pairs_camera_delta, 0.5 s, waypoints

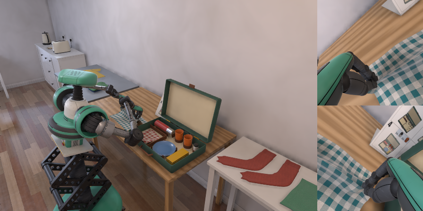R -176 97 1764, 1 88 47, 79 -30 54, 0, tips 13 36 125, 23 43 123, 6 49 126, -10 43 56, -22 42 51. L -317 12 1930, 2 89 46, -79 29 -53, 0, tips 15 -37 125, 24 -47 125, 6 -47 125, -10 -43 56, -22 -42 51. Base. Camera 973, -1 -88 -47

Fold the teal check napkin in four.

R: position x=+15 y=-49 z=-13 grip=+1 thumb thumb_x=+6 thumb_y=+30 thumb_z=-14 index index_x=-5 index_y=-9 index_z=-5 middle middle_x=-2 middle_y=-15 middle_z=-9 ring ring_x=+0 ring_y=+0 ring_z=+0 little little_x=+0 little_y=+0 little_z=+0 | L: position x=+14 y=-48 z=-12 rotation rx=+0.1 ry=+0.0 rz=+0.0 thumb thumb_x=+4 thumb_y=-33 thumb_z=-16 index index_x=-5 index_y=+13 index_z=-7 middle middle_x=-2 middle_y=+14 middle_z=-9 ring ring_x=+0 ring_y=+0 ring_z=+0 little little_x=+0 little_y=+0 little_z=+0 | base forward=+0 left=+0 turn_left=+0.0
